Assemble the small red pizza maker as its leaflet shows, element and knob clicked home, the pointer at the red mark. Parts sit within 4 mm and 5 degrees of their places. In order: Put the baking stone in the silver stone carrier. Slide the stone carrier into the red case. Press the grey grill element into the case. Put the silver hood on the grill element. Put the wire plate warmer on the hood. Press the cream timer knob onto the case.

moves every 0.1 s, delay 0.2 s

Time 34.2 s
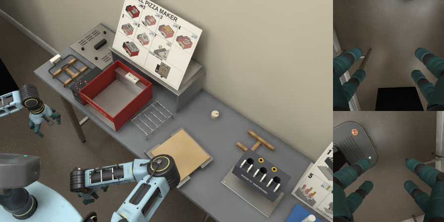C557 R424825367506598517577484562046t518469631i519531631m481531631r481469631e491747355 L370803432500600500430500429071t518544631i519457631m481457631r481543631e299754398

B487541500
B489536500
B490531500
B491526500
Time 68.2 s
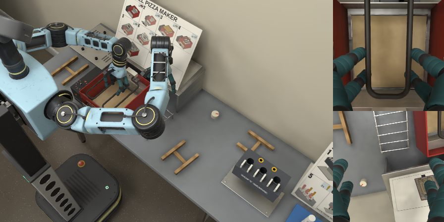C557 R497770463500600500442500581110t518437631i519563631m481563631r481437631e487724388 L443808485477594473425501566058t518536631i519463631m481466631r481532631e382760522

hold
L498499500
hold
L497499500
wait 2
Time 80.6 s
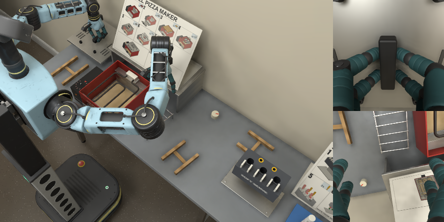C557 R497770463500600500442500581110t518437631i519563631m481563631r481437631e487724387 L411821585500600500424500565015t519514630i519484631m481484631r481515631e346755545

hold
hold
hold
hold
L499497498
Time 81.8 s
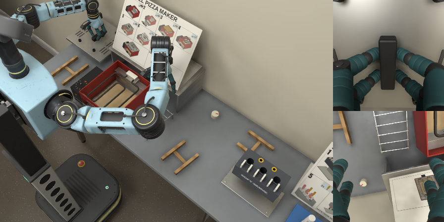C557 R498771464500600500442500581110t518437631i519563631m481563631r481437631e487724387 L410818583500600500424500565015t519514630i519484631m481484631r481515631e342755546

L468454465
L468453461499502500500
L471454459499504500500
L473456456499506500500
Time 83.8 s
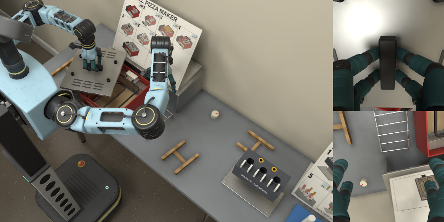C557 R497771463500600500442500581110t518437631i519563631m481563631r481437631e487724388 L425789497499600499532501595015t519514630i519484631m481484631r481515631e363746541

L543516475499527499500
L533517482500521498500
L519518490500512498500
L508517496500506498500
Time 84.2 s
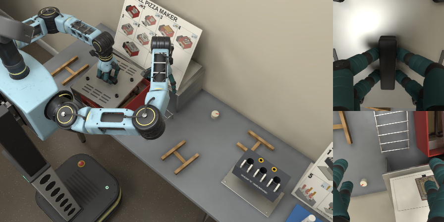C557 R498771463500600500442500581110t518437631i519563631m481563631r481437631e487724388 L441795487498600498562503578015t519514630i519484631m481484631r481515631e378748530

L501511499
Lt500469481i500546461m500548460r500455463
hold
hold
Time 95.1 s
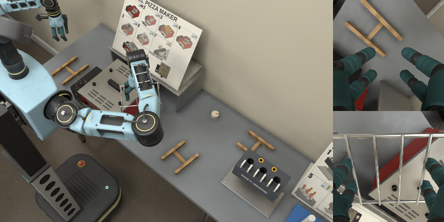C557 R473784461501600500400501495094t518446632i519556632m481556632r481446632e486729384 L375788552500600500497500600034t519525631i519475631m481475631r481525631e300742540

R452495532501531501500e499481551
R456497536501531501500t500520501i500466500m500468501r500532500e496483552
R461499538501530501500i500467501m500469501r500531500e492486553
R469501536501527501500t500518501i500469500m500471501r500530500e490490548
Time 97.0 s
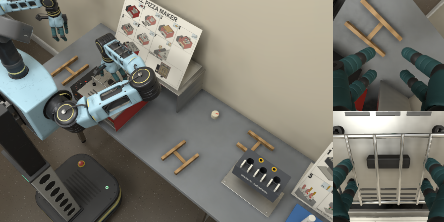C557 R443791487500600501424500565094t518446632i519556632m481556632r481446632e484721423 L375788552500600500497500600034t519525631i519475631m481475631r481525631e300742540

Rt500519501i500468500m500470501r500530500
Rt500520501i500466500m500468501r500531500
Rt500521502i500465500m500467501r500533500
Rt500520501i500466500m500468500r500532500
R499499499501501500500t500519501i500468500m500470501r500530500
R499499498501501499500
R499501498
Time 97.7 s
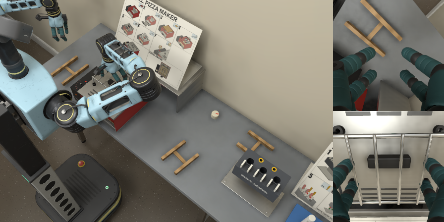C557 R444791487500600501424500565094t518446632i519556632m481556632r481446632e484721423 L375788552500600500497500600034t519525631i519475631m481475631r481525631e300742540

R499505498501500499500t500518502i500470501m500472501r500528501
R499507499t500517502i500471501m500473501r500527501
R500507499i500472501m500474501r500526501
R500505498i500471501r500527501
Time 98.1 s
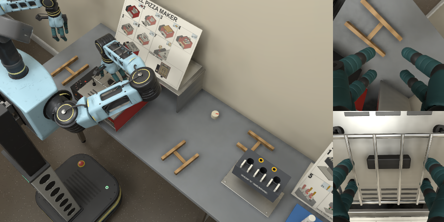C557 R443792487501600502424500565094t518446631i519556632m481556632r481446632e484722423 L375788552500600500497500600034t519525631i519475631m481475631r481525631e300742540

R500503498t500518502i500469501m500472502r500528501
hold
hold
Rt500520501i500467500m500470501r500530500
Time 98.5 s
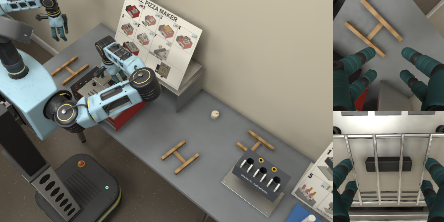C557 R443794486501600502424500565094t518446632i519556632m481556632r481446632e484722423 L375788552500600500497500600034t519525631i519475631m481475631r481525631e300742540

Ri500466500m500468500r500532500
Rt500510502i500483502m500484502r500516502
Rt500499500i500500501m500501500r500499500
Rt500498500i500502500m500502500r500498500
Rt500496500i500504500m500504500r500496500
Rt500494500i500505500m500506500r500494500
Rt500494500i500506500m500506500r500494500
R500500499i500503500m500502500
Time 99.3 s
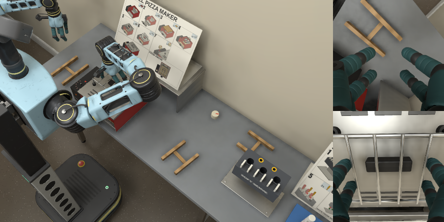C557 R443794486501600502424500565103t518441632i519560632m481560632r481441632e484722423 L375788552500600500497500600034t519525631i519475631m481475631r481525631e300742540

hold
R500494499m500499500
R500483499m500500499
R506476495500503500500t500511500i500490500m500491499r500511500
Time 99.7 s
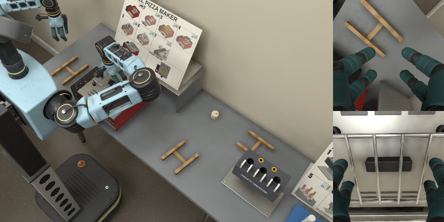C557 R443794487501600502424500565110t518437631i519563632m481562632r481437632e484722423 L375788552500600500497500600034t519525631i519475631m481475631r481525631e300742540

R517475488500509500500i500489499m500490499
R532481480500516500500t500511499i500490499m500489499r500510499e507495467
R545489473500523500500t500510499i500490499m500489499r500509499e509500456
R554495469500527500500t500511500i500489500m500489500r500510500e508505451
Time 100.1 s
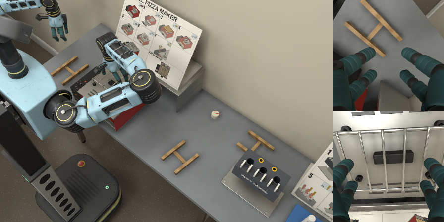C557 R449786484501600502431499572089t518448631i519553631m481553631r481447632e485720416 L375788552500600500497500600034t519525631i519475631m481475631r481525631e300742540

R557499467499530500500t500512500i500488500m500488500r500511500e506509450
R558500467499531500500t500512500i500488500m500487500r500511500e502509454
R557500467499532500500t500512500i500488500m500488500r500511500
R557500467499532500500t500512500i500488500m500488500r500511500
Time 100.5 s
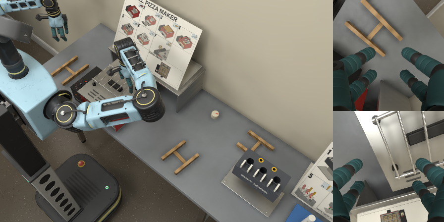C557 R466785474501600502456499590068t518459631i519543631m481543631r481456632e487721402 L375788552500600500497500600034t519525631i519475631m481475631r481525631e300742540

R557500467499532500500t500511500i500488500m500488500r500512500
R558501467499531499500t500505500i500490500m500494500r500512500
R558501467499532499500t500504500i500495500m500495500r500505500
R557503467499532499500i500496500m500496500r500505500
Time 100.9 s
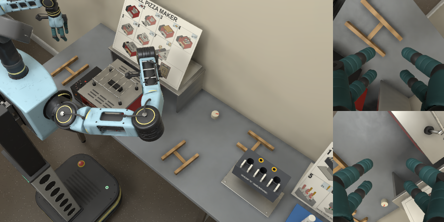C557 R486785463500600501494499600041t518473631i519530631m481529631r481469632e487726387 L375788552500600500497500600034t519525631i519475631m481475631r481525631e300742540

R555506467499533499500t500507499i500491498m500490498r500509498
R553510469499533499500t500501500i500498500m500498500r500503500e497504490
R550514471500533499500r500501500
R546518474500533499500
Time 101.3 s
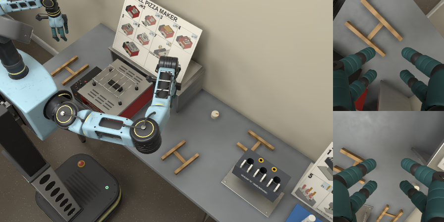C557 R509787450500600500538500593027t518478631i519522630m481522630r481478631e485731377 L375788552500600500497500600034t519525631i519475631m481475631r481525631e300742540

R541522476499533499500
R536526479499533499500
R532529481500533499500
R529532483500533499500
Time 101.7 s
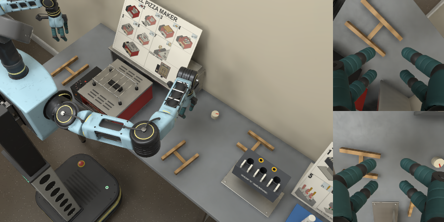C557 R525794442500600500571500570032t518476631i519524631m481524631r481476631e485732377 L376788552500600500497500600034t519525631i519475631m481475631r481525631e300742540

R527533484500533499500
R525533485500533499500
R525533485500533498500
R525534485500533498500e505506516
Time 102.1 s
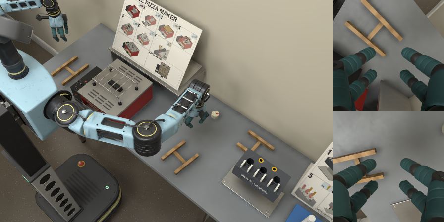C557 R535806436499600500593501536032t518476631i519524631m481524631r481476631e486735379 L376788552500600500497500600034t519525631i519475631m481475631r481525631e300742540

R526534485500532499500e506508520
R526533485500532499500e506510522
R525533485500531499500e504515523
R522529487500527498500e504514522 Le500497500
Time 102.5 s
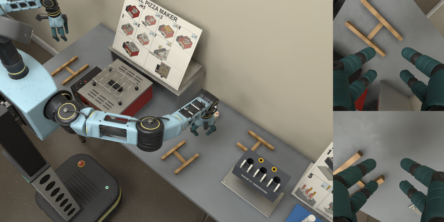C557 R544818431499600500600501496032t518476631i519524631m481524631r481476631e488738386 L376788552500600500497500600034t519525631i519475631m481475631r481525631e300742540

R516522490500520498500
R509513494500512498500
R504506497
R500501499500502499500
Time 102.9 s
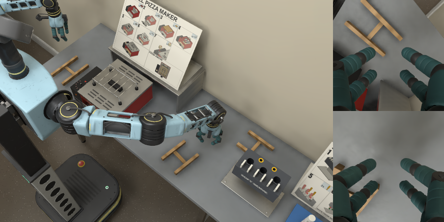C557 R550826427499600500596501470032t518476631i519524631m481524631r481476631e489742391 L376788552500600500497500600034t519525631i519475631m481475631r481525631e300741540

hold
hold
hold
hold
hold
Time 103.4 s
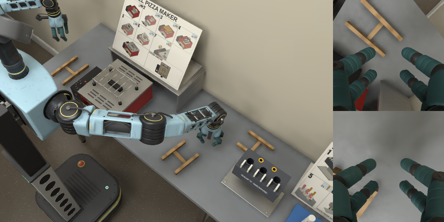C557 R551827427500600500595500467032t518476631i519524631m481524631r481476631e489743392 L376788552500600500497500600034t519525631i519475631m481475631r481525631e300741540

R499499500
hold
hold
R498499500
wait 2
B500499501
B501495510
B502487526
B504478543
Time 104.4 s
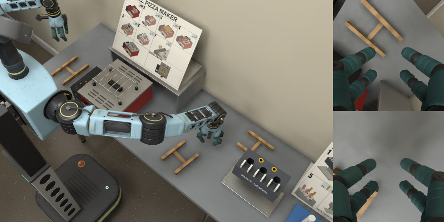C557 R551827428500600500595500468032t518476631i519524631m481524631r481476631e489742392 L375788552500600500497500600034t519525631i519475631m481475631r481525631e300741540

B506471555
B506469560
B506470557
B505475548
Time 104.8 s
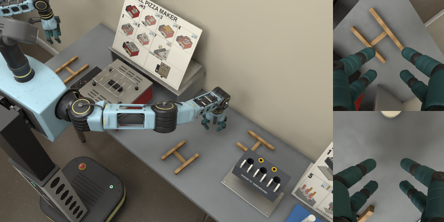C557 R559827452500600500599500484032t518476631i519524631m481524631r481476631e504743408 L366788546500600500481500598034t519525631i519475631m481475631r481525631e293741522

B504482535
B502492517
hold
R497498499
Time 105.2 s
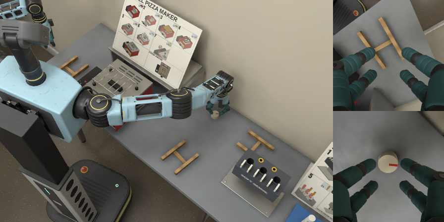C557 R563828469500600500600500494032t518476631i519524631m481524631r481476631e513742419 L361788541500600500470500595034t519525631i519475631m481475631r481525631e290741509

hold
hold
hold
hold
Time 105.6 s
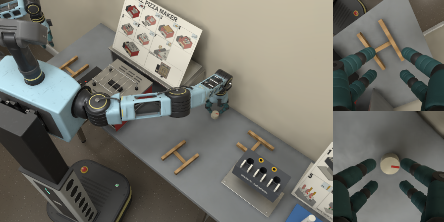C557 R562827469500600500600500494032t518476631i519524631m481524631r481476631e512742419 L360788541500600500470500595034t519525631i519475631m481475631r481525631e290741510

hold
hold
R499501498500502500500
R499505498500505500500
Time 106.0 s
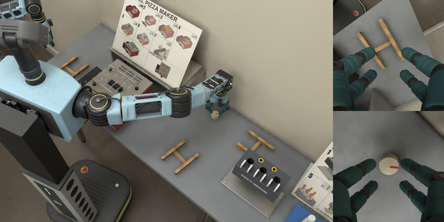C557 R563827469500600500600500494032t518476631i519524631m481524631r481476631e512743419 L360788541500600500470500595034t519525631i519475631m481475631r481525631e291741510

R500509497500507500500
R500511497500508500500
R499517497500507500500
R499520498501505500500
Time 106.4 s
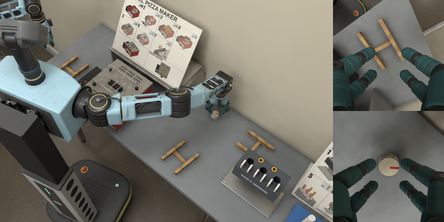C557 R563830468500600500599500487032t518476631i519524631m481524631r481476631e512744420 L360788541500600500470500595034t519525631i519475631m481475631r481525631e291741510

R499521499
R499516499
R499509499500501499500
hold
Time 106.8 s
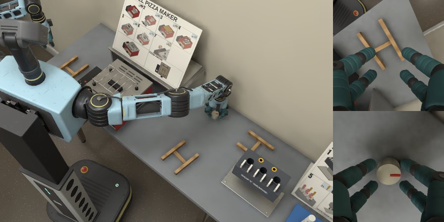C557 R563837468500600500598500483032t518476631i519524631m481524631r481476631e511748422 L360788541500600500470500595034t519525631i519475631m481475631r481525631e291741510

hold
Rt500506500i500494500m500494500r500507500
Rt500512500i500488500m500488500r500513500
R499500499t500512500i500488500m500488500
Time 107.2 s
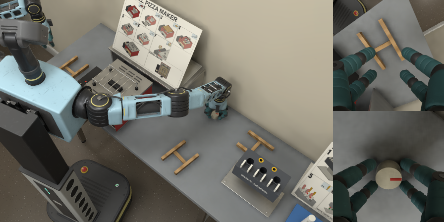C557 R563838468500600500598500482030t518477631i519523631m481524631r481477631e511749423 L360788541500600500470500595034t519525631i519475631m481475631r481525631e291741510

Rt500504499i500493498m500493498r500507498
Rt500515492i500475487m500475487r500525486
R499500499t500527483i500459471m500459471r500541470
R499498499t500532479i500455463m500455463r500545462
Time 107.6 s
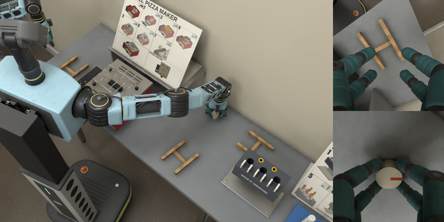C557 R563838468501600500598500482017t519484632i519517632m481518632r481483632e511749423 L360788541500600500470500595034t519525631i519475631m481475631r481525631e291741510

R499492499t499529481i500456463m500457465r500544463
R499483499t498526483i500456462
R498470499i500457464m500458465
R499460499t496517488r500545461
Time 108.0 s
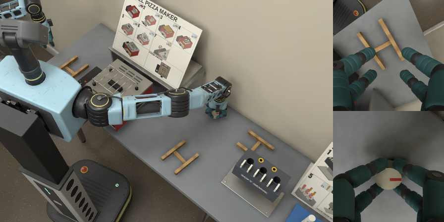C557 R563836468501600500598500482000t522497624i519511629m481512629r481485630e511747421 L360788541500600500470500595034t519525631i519475631m481475631r481525631e291741510

R499462499
R499471499
R499484499
R499493500
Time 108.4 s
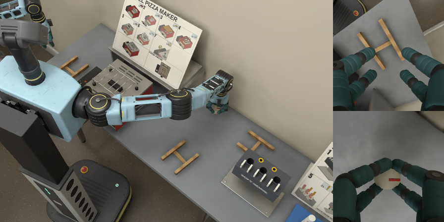C557 R563824468501600500598499482000t522497624i519511629m481512629r481485630e513741416 L360788541500600500470500595034t519525631i519475631m481475631r481525631e291741510

Re500496505
hold
hold
hold
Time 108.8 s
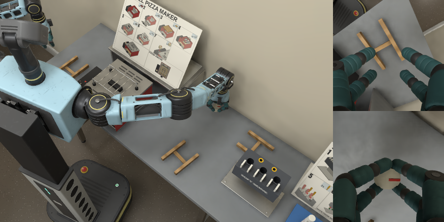C557 R563822468500600500598500482000t522497624i519511629m481512629r481485630e513740416 L360788541500600500470500595034t519525631i519475631m481475631r481525631e291741510

hold
R490493496500496500500
R479487492500492501500
R465479487500487501500
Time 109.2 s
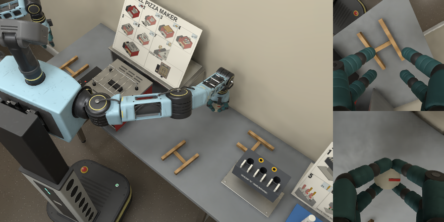C557 R562822468500600500599500483000t522497624i519511629m481512629r481485630e513739415 L360788541500600500470500595034t519525631i519475631m481475631r481525631e291741510

R454473484500484501500
R446469484499482501500
R443468486499482501500
R443469489499482501500
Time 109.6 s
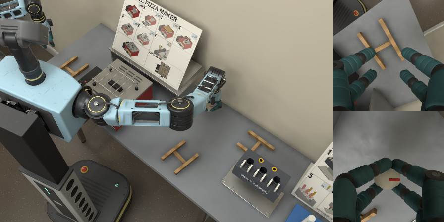C557 R548813463500600500600500501000t522497624i519511629m481512629r481485630e512737398 L360788541500600500470500595034t519525631i519475631m481475631r481525631e291741510

R442470491499483501500
R441471495499484502500
R441472498499484502500
R440473502498486502500
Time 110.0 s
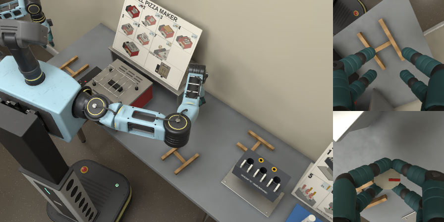C557 R530804460501600500598499520000t522497624i519511629m481512629r481485630e510739388 L360788541500600500470500595034t519525631i519475631m481475631r481525631e291741510

R440474505498487502500
R439476510499489502500
R440478513499490501500
R439480516499491501500
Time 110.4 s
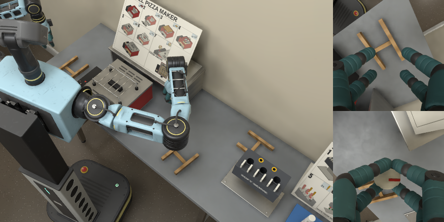C557 R509794462500600499593500537000t522497624i519511629m481512629r481485630e509739385 L360788541500600500470500595034t519525631i519475631m481475631r481525631e291741510

R439482517499491501500
R438484517500491502500
R438486518500491502500e503476546
R438488518500491502500e500475550
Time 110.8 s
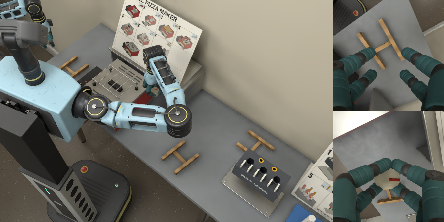C557 R485787469500600498588501548000t522497624i519511629m481512629r481485630e512733398 L360788541500600500470500595034t519525631i519475631m481475631r481525631e291741510

R438490518499491501500
R437492518499491501500
R437494519500491501500
R437495519500491502500
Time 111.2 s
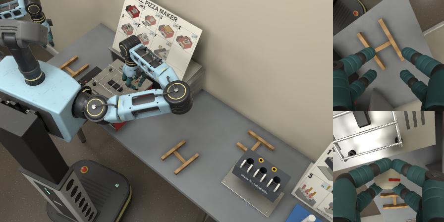C557 R463783475500600497582501558000t522497624i519511629m481512629r481485630e511724418 L360788541500600500470500595034t519525631i519475631m481475631r481525631e291741510

R437497519500491502500e473483560
R437499518500491502500
R437501518500492501500
R437504519501492501500
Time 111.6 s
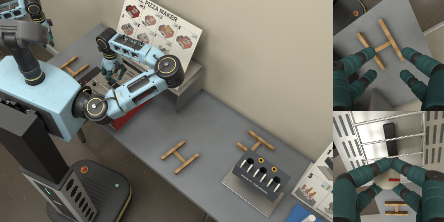C557 R444782482500600496576502565000t522497624i519511629m481511629r481485630e505719435 L360788541500600500470500595034t519525631i519475631m481475631r481525631e291741510

R437508519501492502500
R439514518501492502500e453503546
R441520517500494502500e452507541
R448529515500495501500
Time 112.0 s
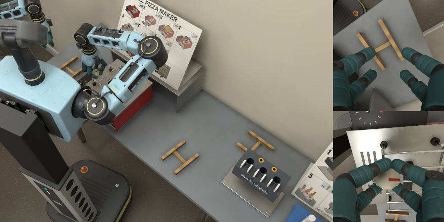C557 R421784489501600496569502573000t522497624i519511629m481511629r481485630e490716455 L360788542500600500470500595034t519525631i519475631m481475631r481525631e291741510

R456536512
R470538507
R483536503
R493531500
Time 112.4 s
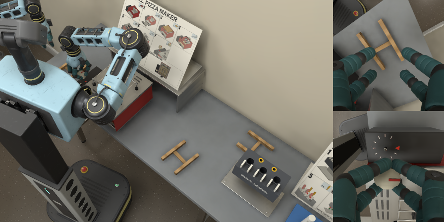C557 R402796495501600495565503576000t522497624i519511629m481511629r481485630e471722470 L360788542500600500470500595034t519525631i519475631m481475631r481525631e291741510

R498524499
R500514499
R500506499
hold
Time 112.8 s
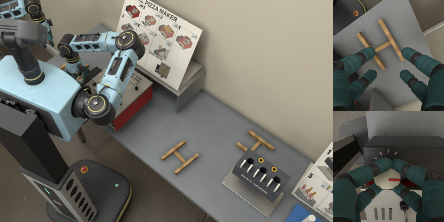C557 R401805496500600496564503576000t522497624i519511629m481511629r481485630e469727472 L360788541500600500470500595034t519525631i519475631m481475631r481525631e291741510

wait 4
R501499498
hold
R501500498
hold
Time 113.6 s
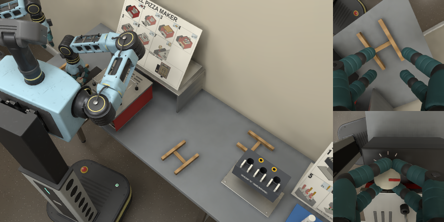C557 R401806496500600496564503576000t522497624i519511629m481511629r481485630e469727472 L360788541500600500470500595034t519525631i519475631m481475631r481525631e291741510

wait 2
R501501498501499500500
R502503498
R502506498
R501507498501500500500
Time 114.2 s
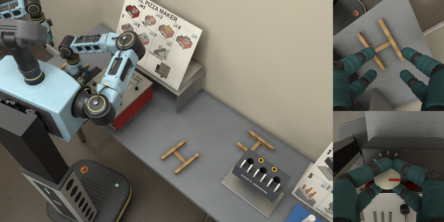C557 R401806496500600497564503577000t522497624i519511629m481511629r481485630e469727472 L360788542500600500470500595034t519525631i519475631m481475631r481525631e291741510

R501508498
R501507498
R501504498
hold
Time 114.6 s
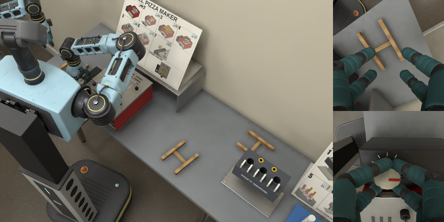C557 R401809496500600497564502577000t522497624i519511629m481511629r481485630e469728472 L360788542500600500470500595034t519525631i519475631m481475631r481525631e291741510

hold
R501502498
R501504498
R501506498e498502501
R501508498e498502501
R501510499e496504502
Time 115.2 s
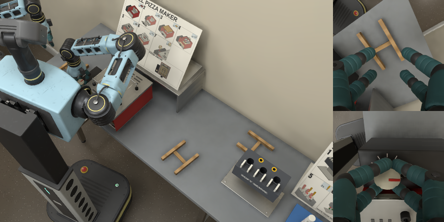C557 R401810496500600498564502577000t522497624i519511629m481511629r481485630e469729472 L360788541500600500470500595034t519525631i519475631m481475631r481525631e291741510

R501511498e496504502
hold
R501510498
R501507498
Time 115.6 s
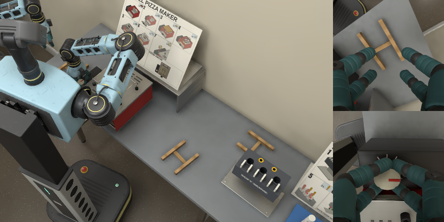C557 R401810496500600498564502577000t522497624i519511629m481511629r481485630e468728472 L360788541500600500470500595034t519525631i519475631m481475631r481525631e291741510

R501503498
R501500498
R501497498
hold
R501497498
